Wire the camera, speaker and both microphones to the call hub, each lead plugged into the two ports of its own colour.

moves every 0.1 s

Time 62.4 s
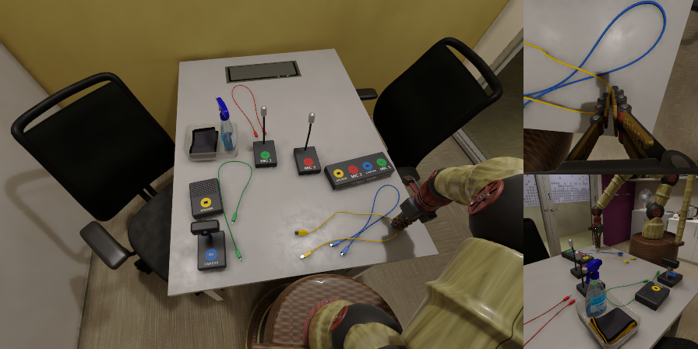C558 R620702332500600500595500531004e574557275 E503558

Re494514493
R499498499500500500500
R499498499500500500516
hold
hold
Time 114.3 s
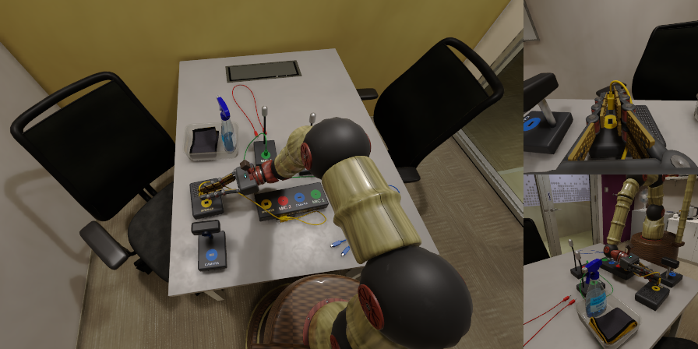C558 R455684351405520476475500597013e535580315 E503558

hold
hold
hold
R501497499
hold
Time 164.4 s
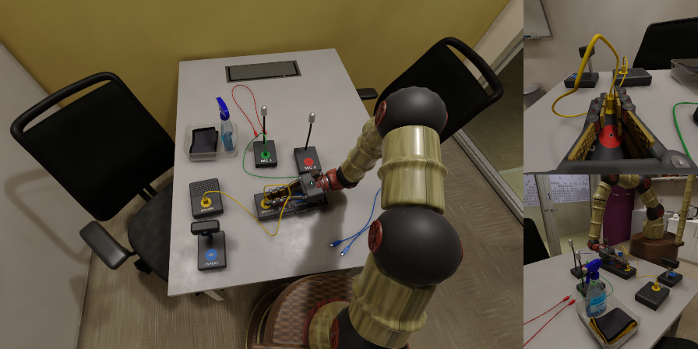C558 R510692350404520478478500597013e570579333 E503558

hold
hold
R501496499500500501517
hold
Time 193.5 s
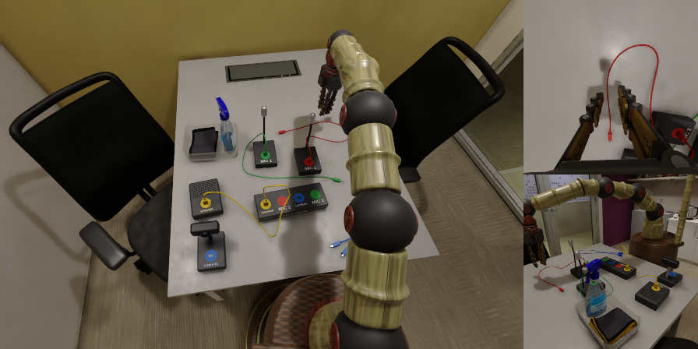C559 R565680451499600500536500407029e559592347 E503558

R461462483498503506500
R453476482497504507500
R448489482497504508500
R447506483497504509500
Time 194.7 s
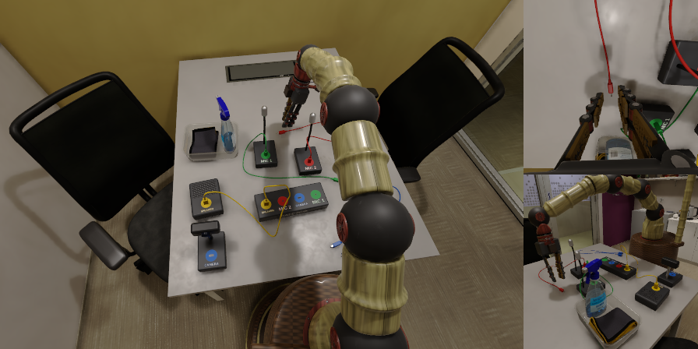C558 R528689439480598495526500403029e548586343 E503558

R501500499
hold
hold
R500504499500499500500
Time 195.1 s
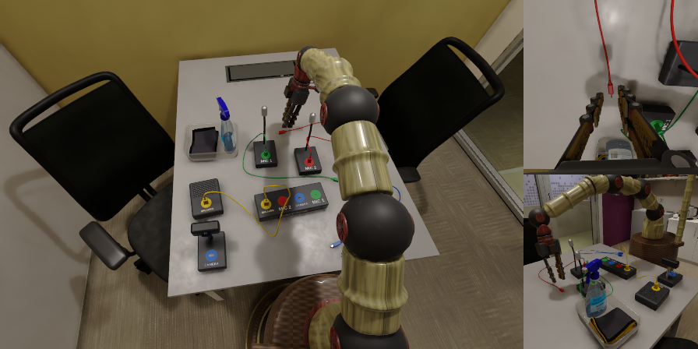C558 R528690439480598495526500403029e548587343 E503558

R500512499500498500500
R500521499500496500500
R500524499500496501500
R501521499
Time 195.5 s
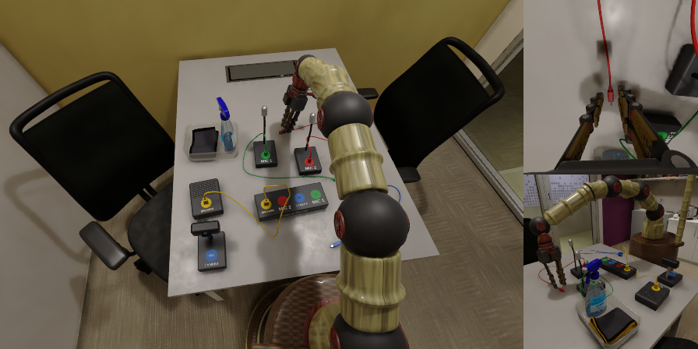C559 R527700440480598493531499405029e547592345 E503558

R501513499
R501507498
R500504498
hold
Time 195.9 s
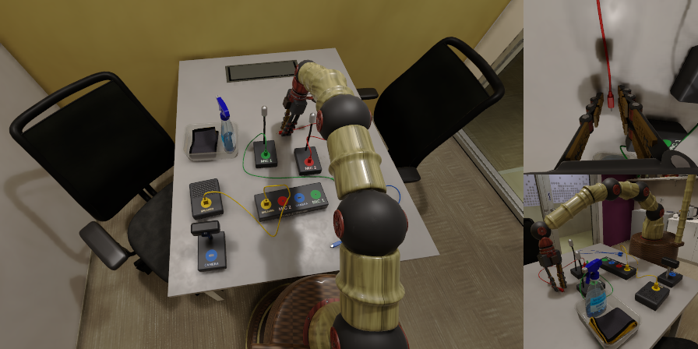C558 R527703440480598493531500405029e547595346 E503558

hold
R501500499500499500472
R501501499
hold
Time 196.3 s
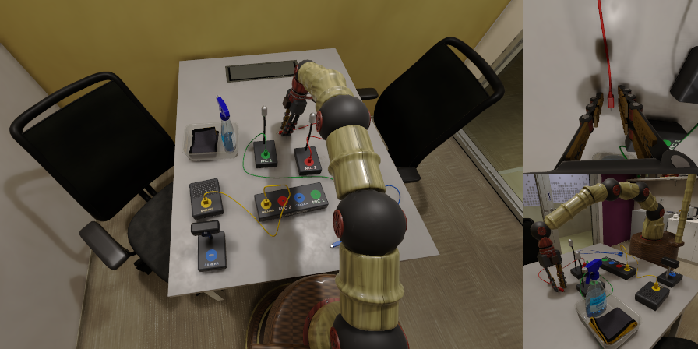C558 R527703440480598493531499405029e547595347 E503558

hold
hold
hold
hold
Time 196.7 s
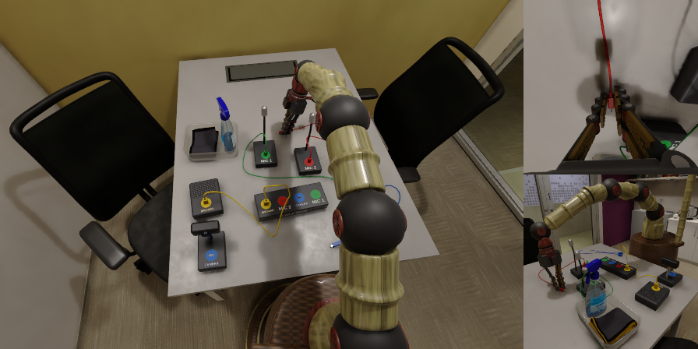C558 R527703440480598493531499405013e547596347 E503558

hold
hold
hold
hold
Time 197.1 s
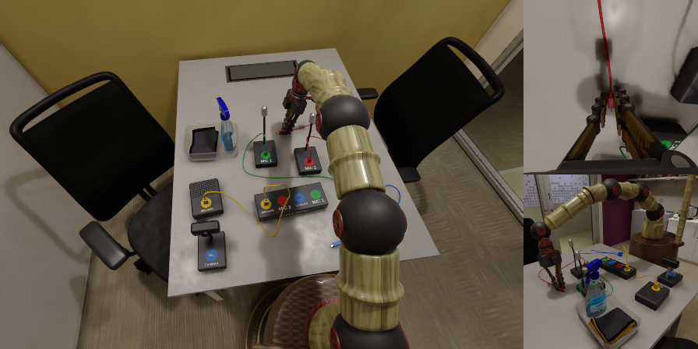C558 R528703440480598493531499405012e547596347 E503558

R500489499
R500477500
R501460501
R501449502500501500500
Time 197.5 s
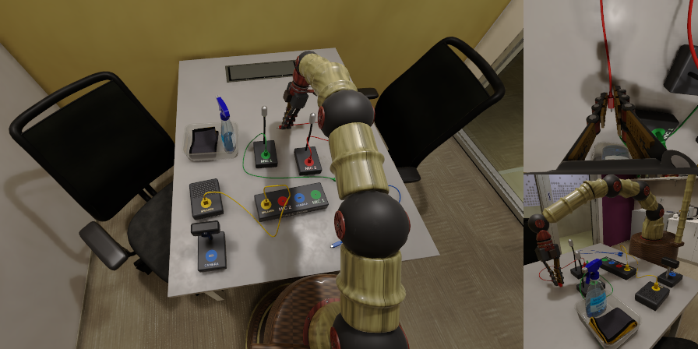C559 R527695440480598493531500405012e547591345 E503558

R500441504500502500500
R500438504500505499500
R500437503500514498500
R500439500500522497500
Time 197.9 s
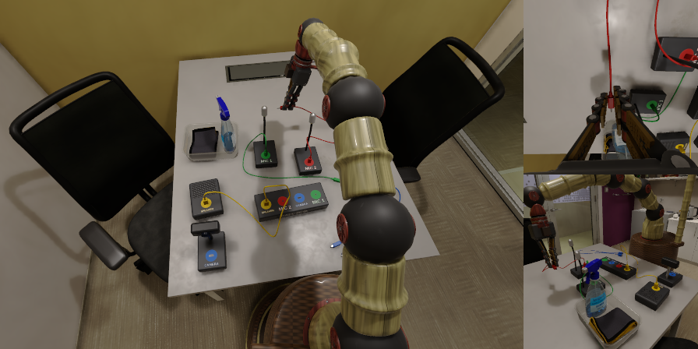C559 R527667442481598497517500401012e547580341 E503558

R500448497500527496500
R500457495500530495500
R499466494500531495500
R499471493499531495500
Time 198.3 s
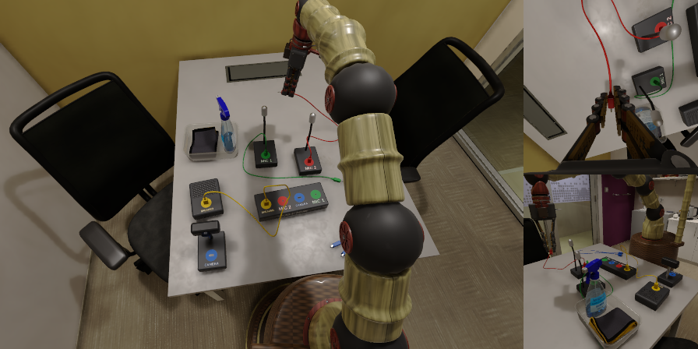C558 R527651441487599503478500402012e545569334 E503558

R500474492498530494500
R501475491497530494500
R500477489496531495500
R500479488496531495500
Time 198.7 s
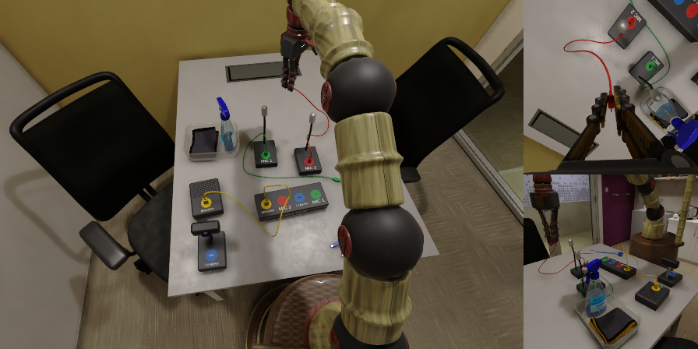C558 R526640437498600502433500426012e542564331 E503558

R501480487495531495500
R501482485494530496500
R501484484493530496500
R502486482492530497500
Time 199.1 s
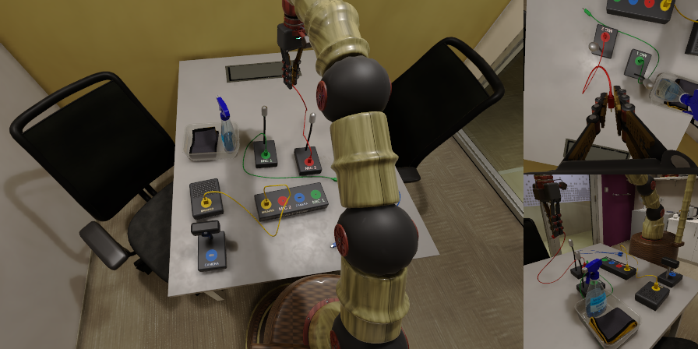C558 R526633431503600492407500462012e540564332 E503558

R502488481491530498500
R503490479490530498500
R503492477490530499500
R503494475490530501500
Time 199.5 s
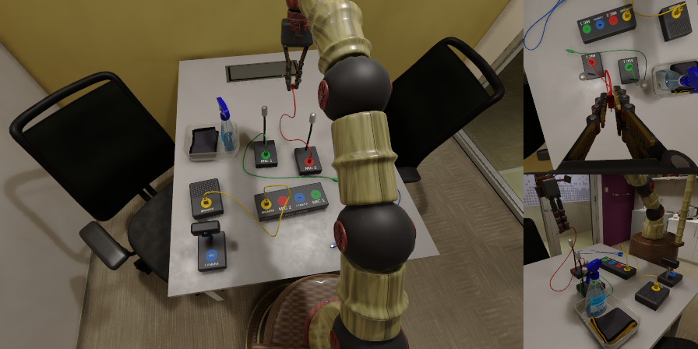C558 R527630422499598478400500506012e542565333 E503558

R505496473490530502500
R506498472489530503500
R505500471489529505500
R505502470489529506500
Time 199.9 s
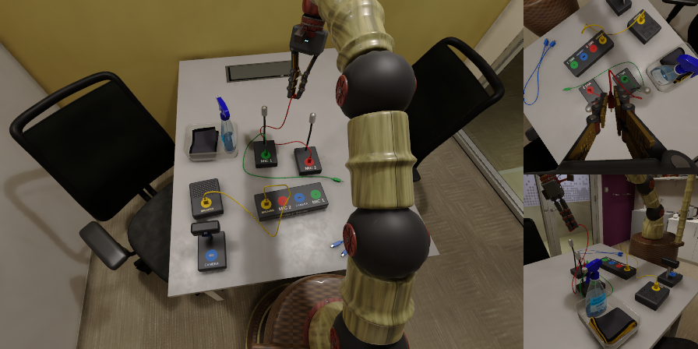C558 R529630411482592467412500548012e547560329 E503558

R506505468490529507500
R506507466490528508500
R507508464491528510500
R507510464492528511500
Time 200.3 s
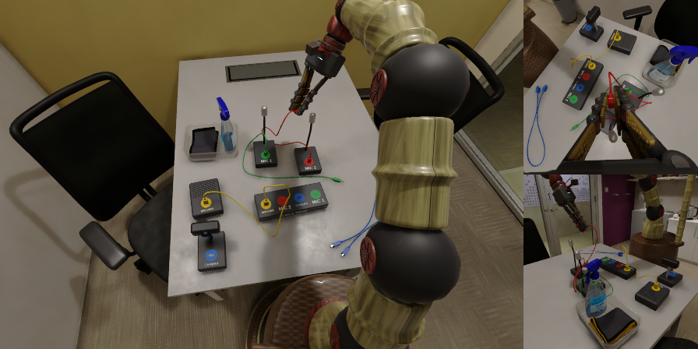C558 R531634397456584467440500580012e555552319 E503558

R507513464493528513500
R506515463493527514500
R506516463494527514500
R506518463496526514500
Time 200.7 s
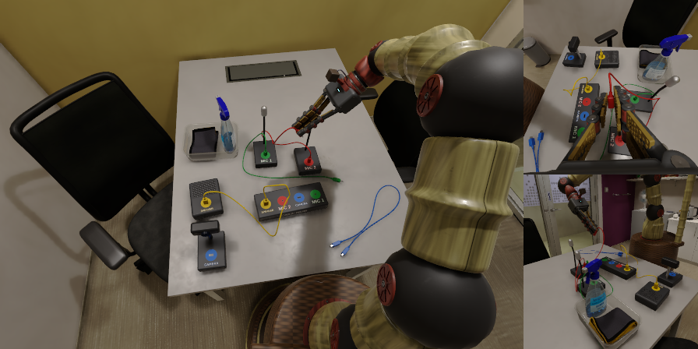C558 R533641382429569483477500597012e563544305 E503558

R505519463498525515500
R504519464499524516500
R504519466500523516500
R503520468501522515500
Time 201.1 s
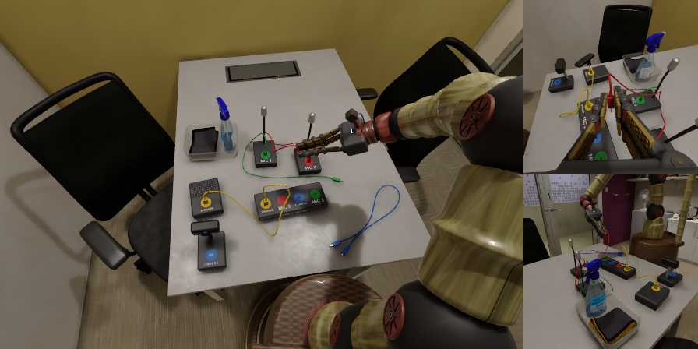C558 R535650368414550512513499599012e568541292 E503558

R502522468502521515500
R501523468503519514500
R501526467505518514500
R501529466505517513500
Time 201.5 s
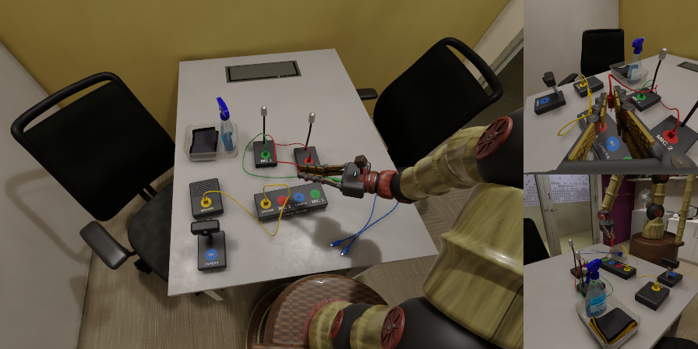C558 R536661355413529540541500591012e574545288 E503558

R502536464504513510500
R501540466504509506500
R496537480502504503500
R491531494501501501500
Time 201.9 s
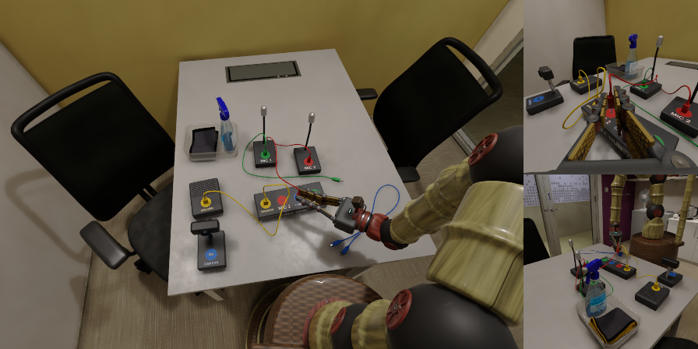C558 R536676345416520551552500585012e584560294 E503558

R485520505
R482511509
R481503510
R483501509
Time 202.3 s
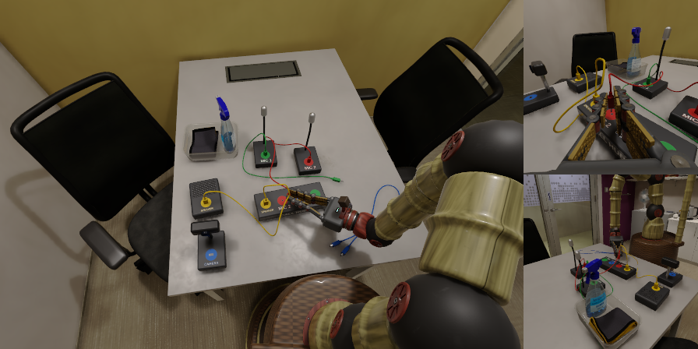C558 R529683348416520551551500586012e582566301 E503558

R487500507
R492499504
R496498502
hold
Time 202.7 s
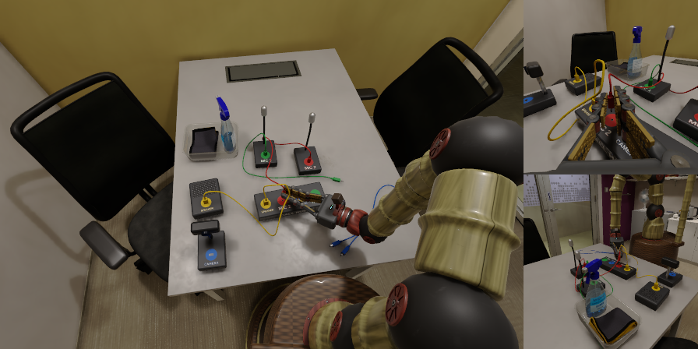C558 R525683350416520551552500586012e578566303 E503558

hold
hold
R502504498
R504509498
R503510498
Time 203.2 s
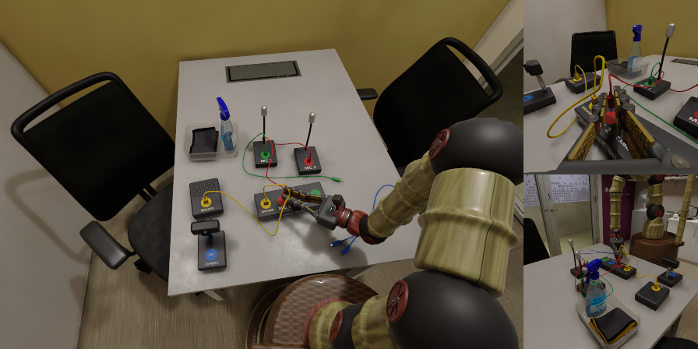C558 R526684350416520551552500586012e580568304 E503558

R501508499
R500505499
R499503499
R499502499
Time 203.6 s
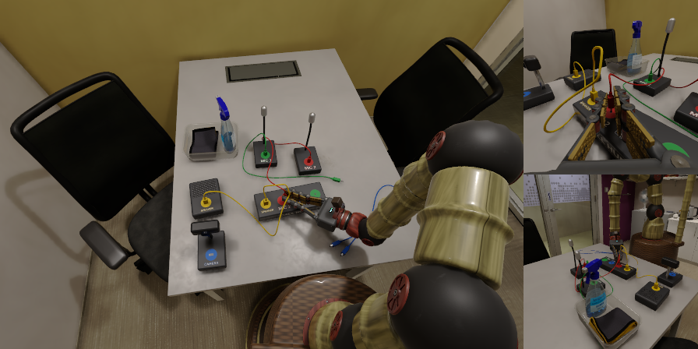C558 R526688350416520551552500586012e581571306 E503558

R499502500
R500503500
R500504499
hold
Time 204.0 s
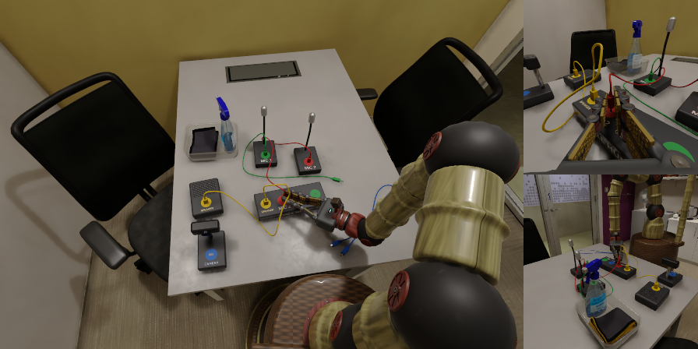C558 R526690350416519551552500586012e581573307 E503558

hold
hold
R501504499499500499500
R500508499
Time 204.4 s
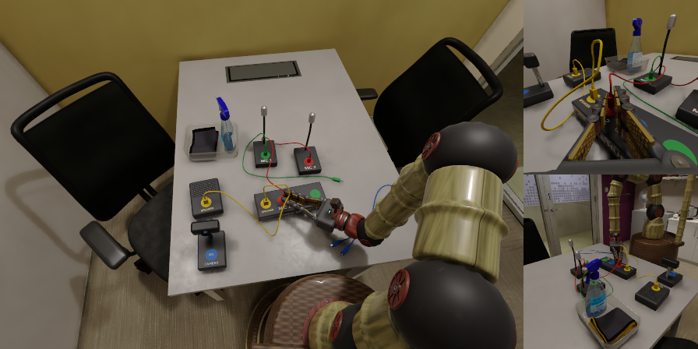C558 R526690350416519551552500586012e581573308 E503558

R500510499499500498500
R500512499498501497500
R500512500
hold
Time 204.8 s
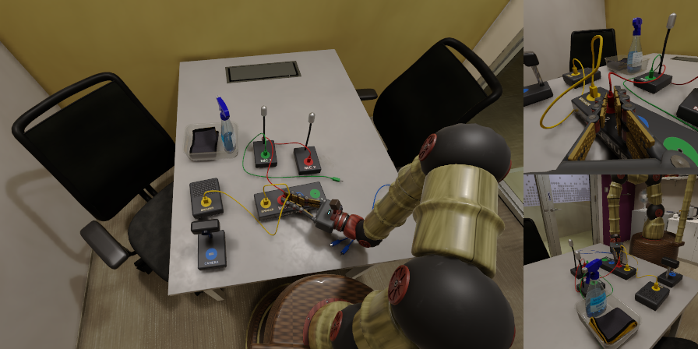C558 R526692351416518551552500586012e582576310 E503558

R500509500497500496500
hold
hold
Re496503493
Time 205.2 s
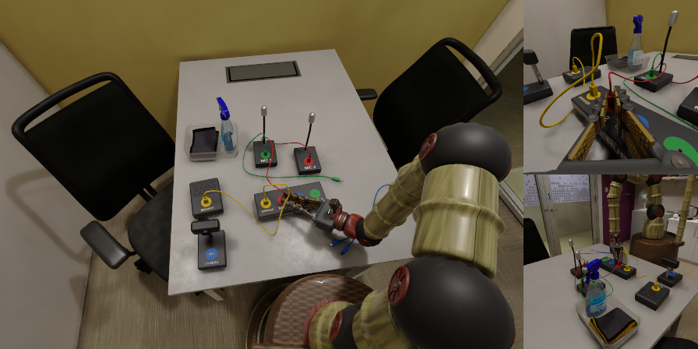C558 R526693351416520550551500586012e581575310 E503558

hold
R501501499499501499500e497499494
R501498499
R501495499500500500500
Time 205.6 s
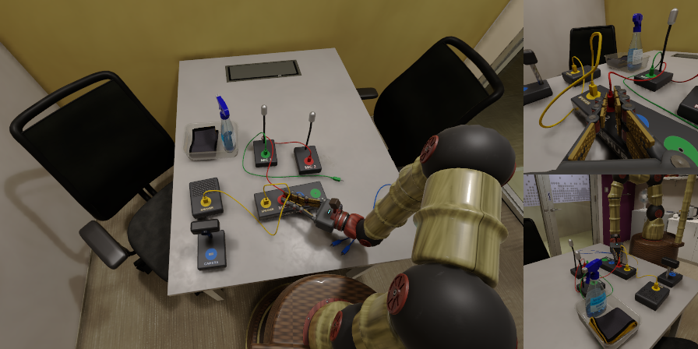C558 R526692350416521551552500585012e581574307 E503558

R502494499
R502494499501500501500
hold
hold
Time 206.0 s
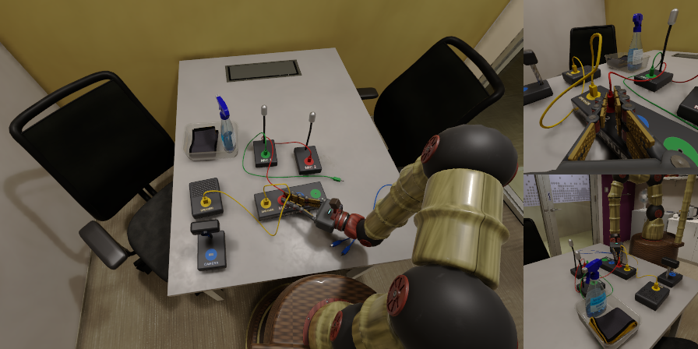C558 R526691350416521550552500586012e580573306 E503558

hold
R502496499501500501513
hold
hold
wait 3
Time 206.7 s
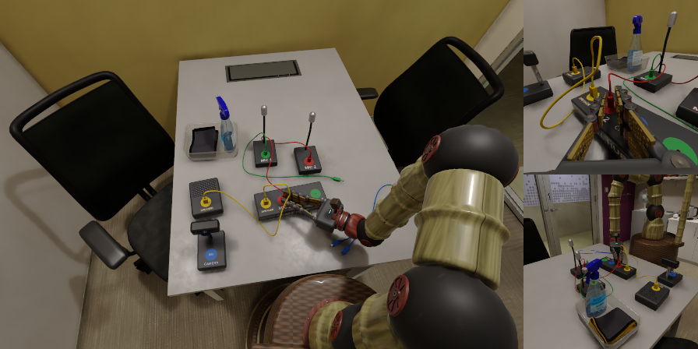C558 R526691350416520551552500586017e581573306 E503558

hold
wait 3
R500498499
hold
R499498500
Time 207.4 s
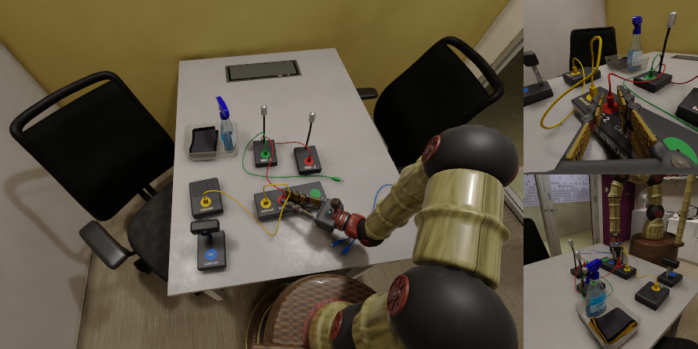C558 R526691350416520551552500586025e581573306 E503558

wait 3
R500499499
hold
R499498499
hold
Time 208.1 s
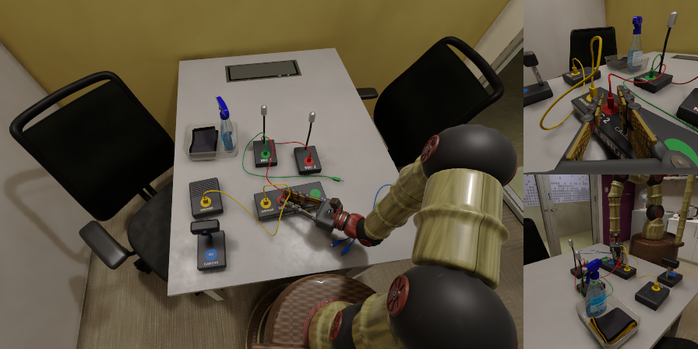C558 R526691350416520551552500586025e580573306 E503558

R500497499
hold
hold
R500499499
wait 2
R500499499500500500475
hold
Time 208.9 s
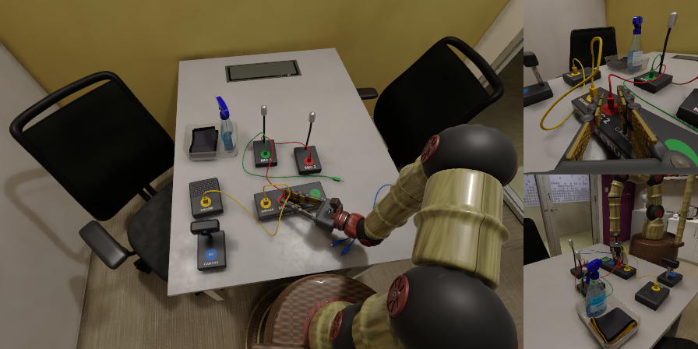C558 R526690350416520551552500586025e580573306 E503558

hold
hold
hold
hold
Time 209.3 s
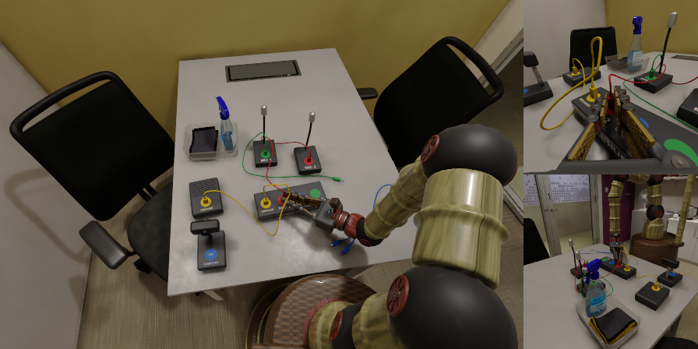C558 R526690350416520551552500586013e580573306 E503558

hold
hold
hold
hold
R500500499
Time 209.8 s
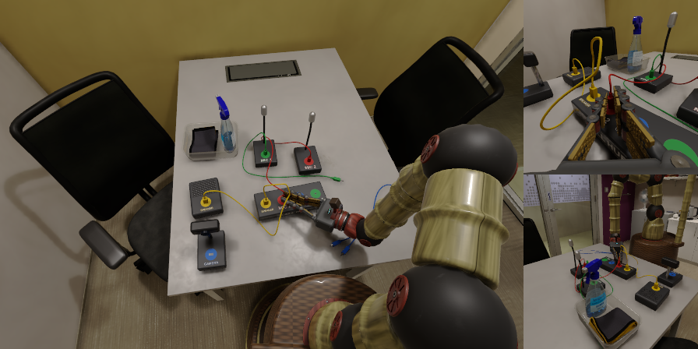C558 R526690350416520551552500586012e580573306 E503558

R500502499499500499500
R500506500
R499509500499500498500
hold
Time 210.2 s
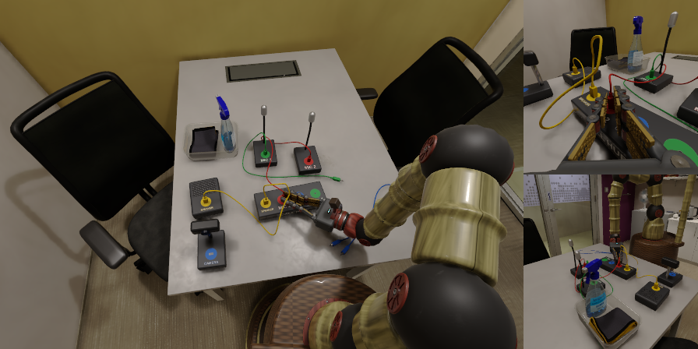C558 R525691351416519550551500586012e580574308 E503558

hold
R500503499
R500500499498501499500
R500498499
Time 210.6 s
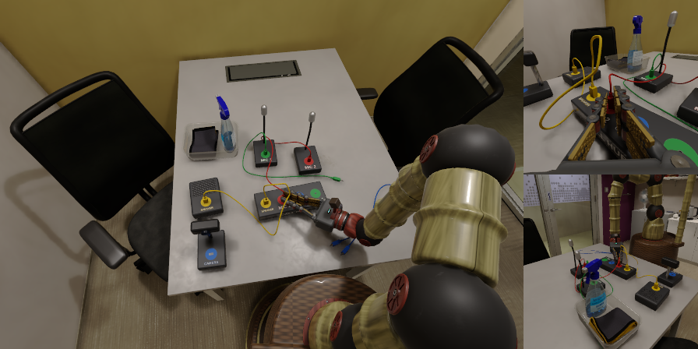C558 R526691351416520551552500586012e580574307 E503558

R500496499500500500500
hold
hold
R501496499500500501517
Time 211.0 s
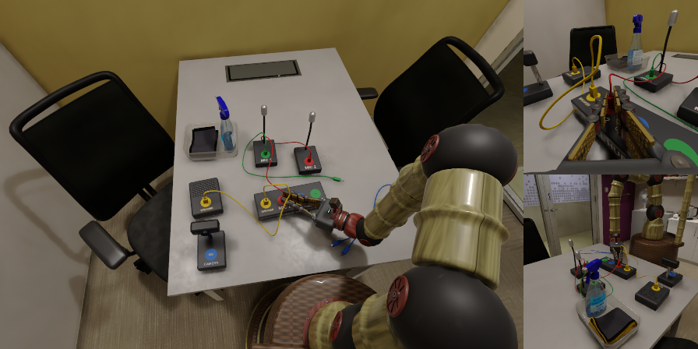C558 R526691350416521551552500586012e580573306 E503558

hold
hold
hold
hold
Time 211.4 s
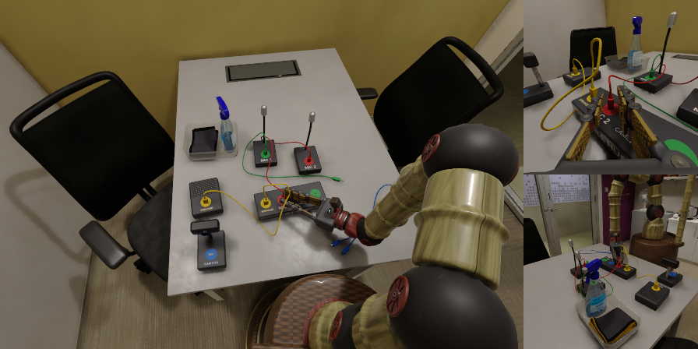C558 R526690350416520550552501586026e580572306 E503558

hold
hold
hold
R506497495
R513494490
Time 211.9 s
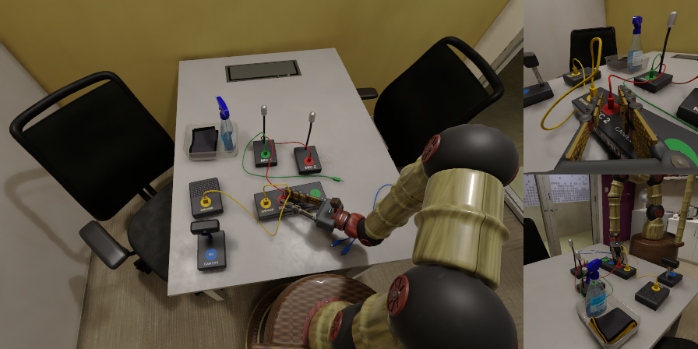C558 R526690350416520550552501586029e581572305 E503558

R521488485
R527481482501500499500
R535473478503498498500
R538469475505495496500
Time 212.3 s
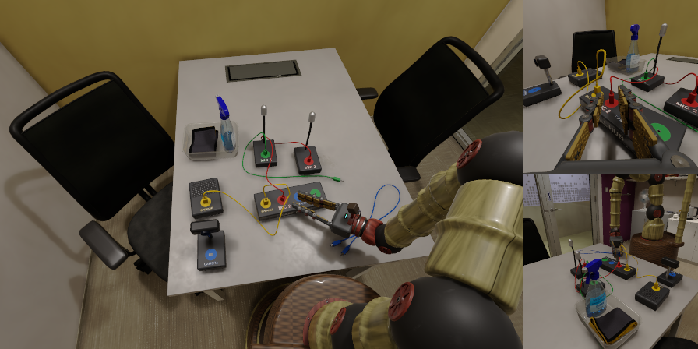C558 R538683342416520551551498586029e588566295 E503558

R533473478511490490500
R525481484516485485500
R517487490519482484500
R513490492520481484500
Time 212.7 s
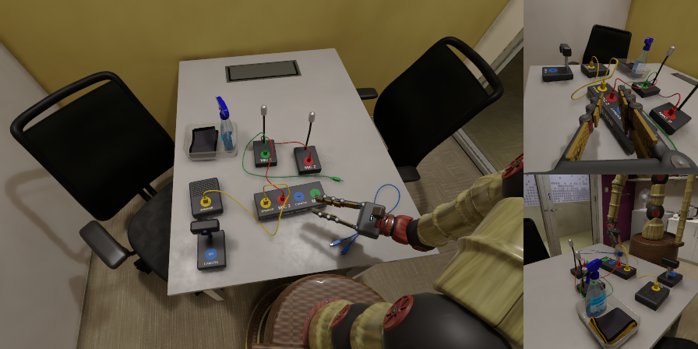C558 R550674336412527540532472590029e589557285 E503558

R511492493520480485500
R510492493520481485500
R509493493520481486500
R508494493520481487500
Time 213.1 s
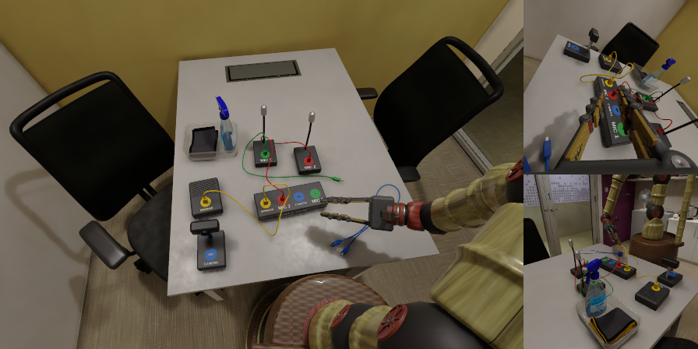C558 R554671333410537524498442581029e585553282 E503558

R508495494520480487500
R508495494520480488500
R507495494521480489500
R507496494520480489500
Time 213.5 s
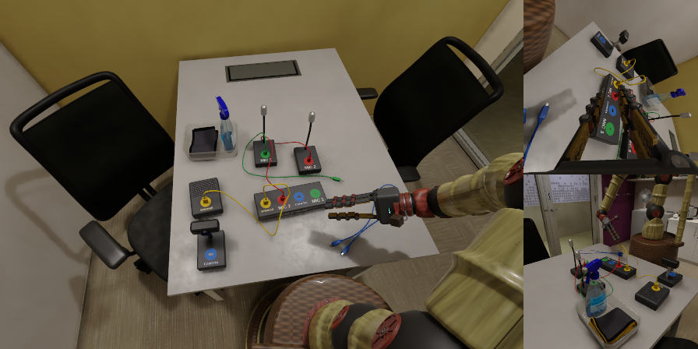C558 R558670331412546512469426559029e580550279 E503558

R507497494520479489500
R506497494520478489500
R505498494519478490500
R505498494519478491500
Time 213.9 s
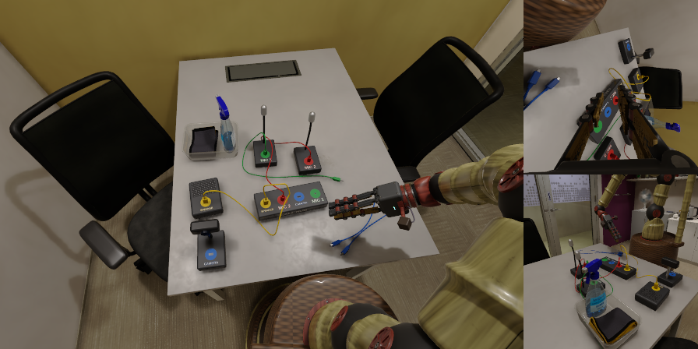C558 R561669328419559500441421516029e575547276 E503558

R505499494519478491500
R505499495518478491500
R505500495518477492500
R504500494517476492500
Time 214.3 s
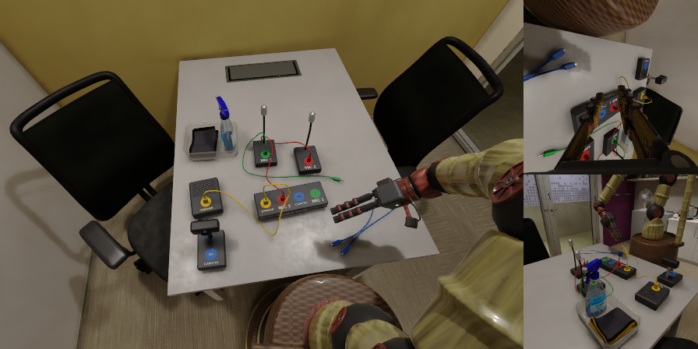C558 R563669326429570493434430473029e571545273 E503558

R504501494517476492500
R503501494517476492500
R503502495516475493500
R503502495516474493500
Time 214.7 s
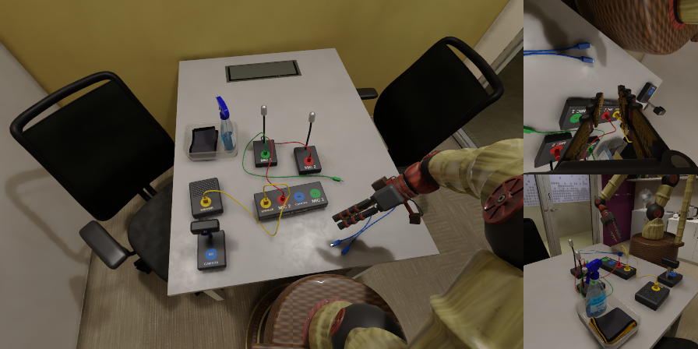C558 R564670324441580488444449435029e565543268 E503558

R504503495515475493500
R504502495515475493500
R503503495514474493500
R502504495514473493500
